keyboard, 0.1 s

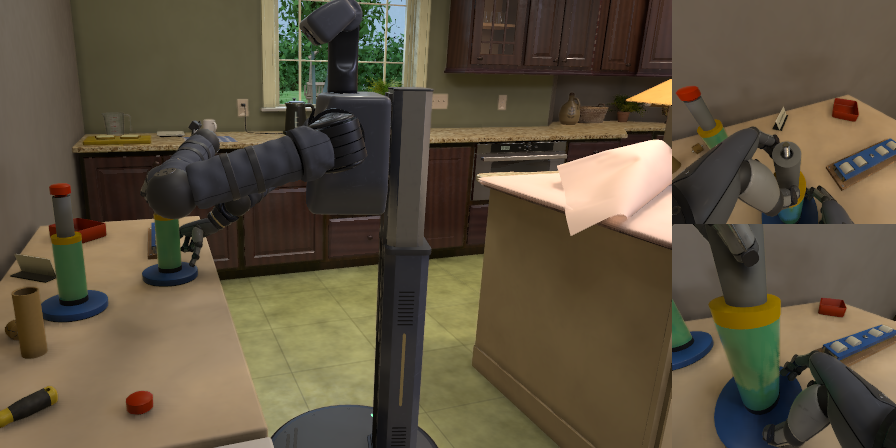R -426 505 1407, -28 82 -50, -90 -5 43, 72, tips 15 3 125, 24 90 125, 6 90 125, -9 40 66, -21 39 59. L -444 323 1371, -14 84 53, 97 1 25, 35, tips 15 -21 124, 24 -71 126, 7 -72 126, -10 -42 57, -22 -42 51. Base. Camera 546, 0 27 96, 100 -2 0

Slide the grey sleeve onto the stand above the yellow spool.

L> z12 thumb 0 -2 0 ring 0 -1 2 little -1 1 3
